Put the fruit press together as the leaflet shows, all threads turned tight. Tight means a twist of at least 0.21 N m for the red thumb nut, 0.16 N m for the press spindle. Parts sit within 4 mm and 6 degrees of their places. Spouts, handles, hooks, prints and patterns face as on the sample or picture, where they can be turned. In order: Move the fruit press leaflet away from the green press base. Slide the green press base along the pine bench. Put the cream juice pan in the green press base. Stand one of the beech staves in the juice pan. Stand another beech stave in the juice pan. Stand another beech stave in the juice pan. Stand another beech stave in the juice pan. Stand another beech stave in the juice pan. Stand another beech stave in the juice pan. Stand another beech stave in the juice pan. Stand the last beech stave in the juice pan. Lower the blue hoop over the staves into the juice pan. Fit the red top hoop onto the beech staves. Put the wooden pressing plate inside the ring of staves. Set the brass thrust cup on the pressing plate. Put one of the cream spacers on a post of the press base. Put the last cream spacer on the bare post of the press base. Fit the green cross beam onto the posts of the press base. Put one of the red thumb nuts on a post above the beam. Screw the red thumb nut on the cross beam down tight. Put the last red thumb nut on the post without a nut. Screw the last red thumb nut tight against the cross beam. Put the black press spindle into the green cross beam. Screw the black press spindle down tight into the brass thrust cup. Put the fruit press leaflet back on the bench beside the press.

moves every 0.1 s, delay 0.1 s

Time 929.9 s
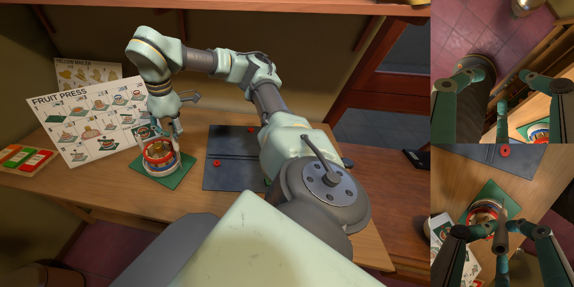C547 R462589342500600504474504404013t500484646i512507645m487507645e526550361 L364592244500600500414500551060t500538647i533481647m467481646e368546175 E451546

R501506500
R500505500
R500505500
R501505499t500521488i482485487m518484487
R501506499
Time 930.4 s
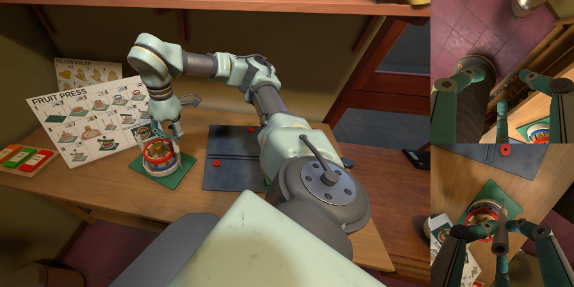C547 R462592342500600504474504404013t500484646i512507644m487507645e527551361 L364592244500600500414500551060t500538647i533481647m467481646e368546175 E451546

R501499499
hold
hold
hold
hold
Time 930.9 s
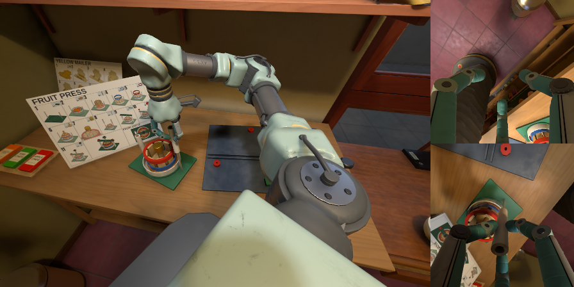C547 R462592342501600504474504404013t500484646i512507645m487507645e527552361 L364592244500600500414500551060t500538647i533481647m467481646e368546175 E451546

hold
hold
R502500500
R503501500
R503502500
R501501500i483485487
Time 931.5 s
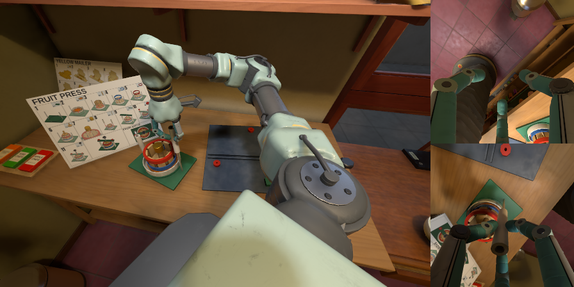C547 R463592343500600504474504404013t500484646i512507645m487507645e527552361 L364592244500600500414500551060t500538647i533481647m467481646e368546175 E451546

R499501500
hold
R499501499
R499500499
R499500498
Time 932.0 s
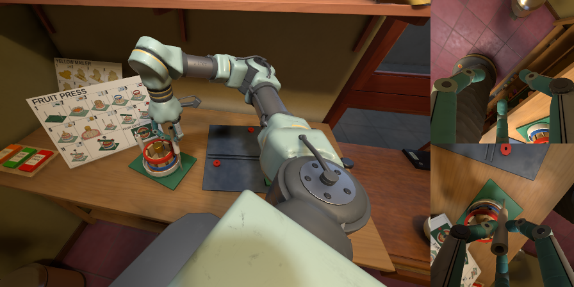C547 R462593343500600504474504404013t500484646i513507645m487507645e527552361 L364592244500600500414500551060t500538647i533481647m467481646e368546175 E451546

R500500497
R501501496
R503501497
Rt500522487i484485488
R504500499
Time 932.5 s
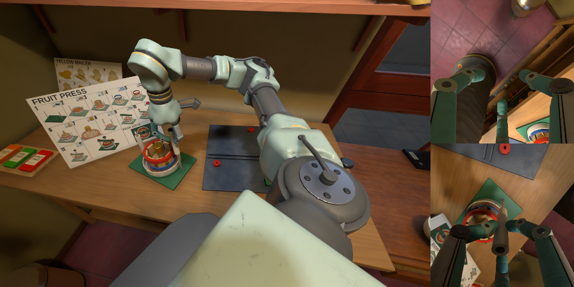C547 R462594342501600504474504404013t500484646i513507645m487507645e526553361 L364592244500600500414500551060t500538647i533481647m467481646e368546175 E451546

R504500500
R504501500
R503501501
R501501502
R500501503
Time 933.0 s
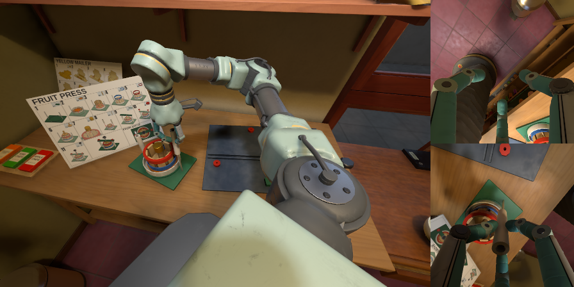C547 R463595342500600504474504404013t500484646i513507645m487507645e528553361 L364592244500600500414500551060t500538647i533481647m467481646e368546175 E451546

R499501502
R499501501
R498500500
R498500499
R498500498
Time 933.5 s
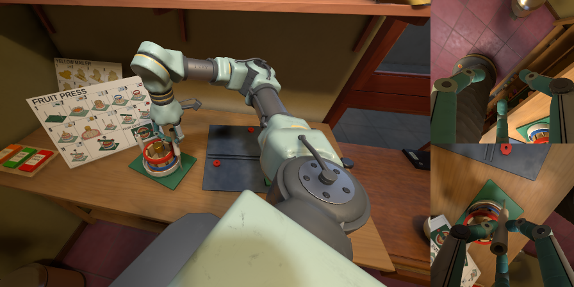C547 R462595343500600504474504404013t500484646i513507645m487507645e527554361 L364592244500600500414500551060t500538647i533481647m467481646e368546175 E451546

R501501497
R503501498
R503500498
hold
hold
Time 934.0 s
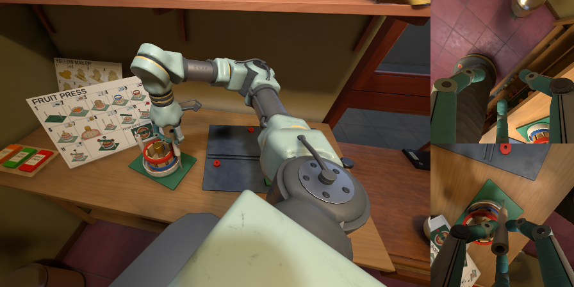C547 R462596342500600504474504404013t500484646i513507645m487507645e527554361 L364592244500600500414500551060t500538647i533481647m467481646e368546175 E451546

R501499499
R501504499
R501511499
R501520499
R501528500
R501533500m517484487
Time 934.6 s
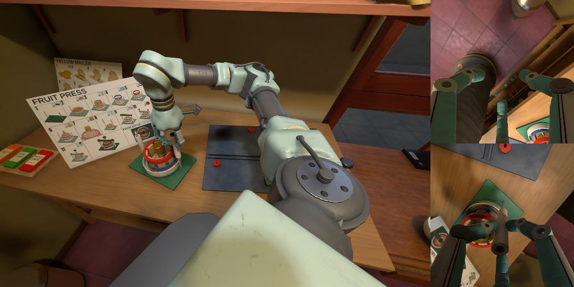C547 R462600342501600504474504404013t500484646i513507645m487507645e527556361 L364592244500600500414500551060t500538647i533481647m467481646e368546175 E451546

R502534500
R501534499
R501534499
R501532499
R501528499
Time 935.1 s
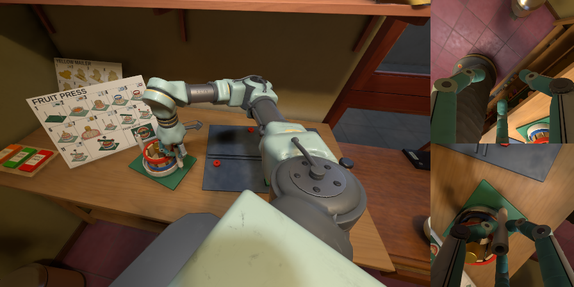C547 R462615342501600504474504404013t500484646i513507645m487507645e529565361 L364592244500600500414500551060t500538647i533481647m467481646e368546175 E451546

R501521499
R501515499
hold
Ri485485489
hold
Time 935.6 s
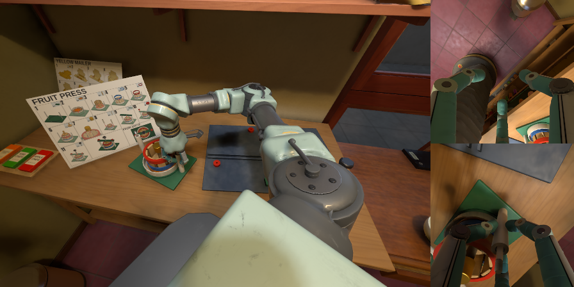C547 R462623342500600504474504404013t500484646i513507645m487507645e529571360 L364592244500600500414500551060t500538647i533481647m467481646e368546175 E451546

R501499500
hold
Rt500517491i487489492m513489491
Rt500506497i496496497m505496497
Rt500499500i501500500m499500500
Rt500498500i502501500m498501500
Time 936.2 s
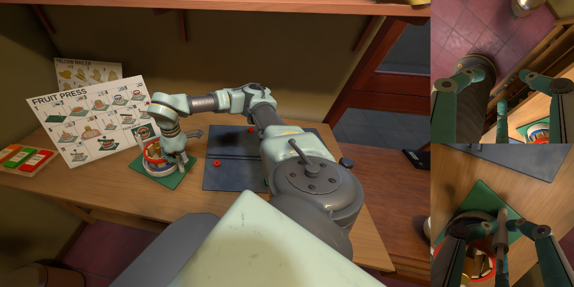C547 R462623342500600504474504404015t500484646i514507645m487507645e530571360 L364592244500600500414500551060t500538647i533481647m467481646e368546175 E451546

R501498499t500497500i503501500m497501500
R501492499t500496500i503502500m497501500
R501483499t500488500i511507501m488507501
R500468499t500480500i518511501m482511501
R501456499t500475500i523514501m476514501
